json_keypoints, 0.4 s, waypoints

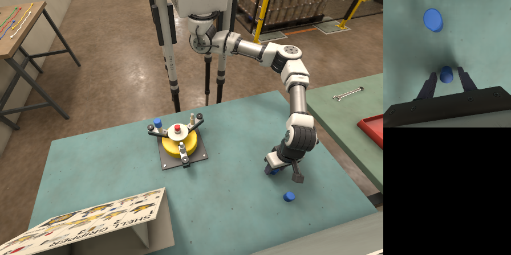R 811 121 23, 0 1 -100, 2 -100 -1, 51. Base. Camera 998 -224 679, -58 10 -81, 24 97 -5
{"arm": {"points": [810.3, 120.5, 143.4, 809.7, 156.6, 23.6, 811.3, 85.9, 23.2]}, "base": [0.0, 0.0, 0.000]}

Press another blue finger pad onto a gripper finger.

{"arm": {"points": [809.9, 120.4, 143.0, 810.0, 136.5, 23.1, 810.7, 105.8, 22.9]}, "base": [-0.1, -0.1, 0.000]}
